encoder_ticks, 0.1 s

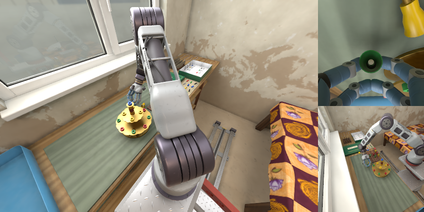R joints 37 53 91 33 63 122, 770 -219 69, 1 59 -81, -100 2 0, 18, tips 18 -16 145, 18 17 146, -18 4 141, -18 -5 141. Torso joints 430. Base. Head -53 45. Camera 252 125 623, 43 -56 -71, -80 -60 0
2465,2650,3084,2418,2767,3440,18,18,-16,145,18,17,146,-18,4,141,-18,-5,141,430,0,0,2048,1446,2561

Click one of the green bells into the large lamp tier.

2415,2620,3075,2280,2774,3381,3,18,22,120,18,-35,105,-18,-34,110,-18,33,110,430,0,0,2048,1446,2561
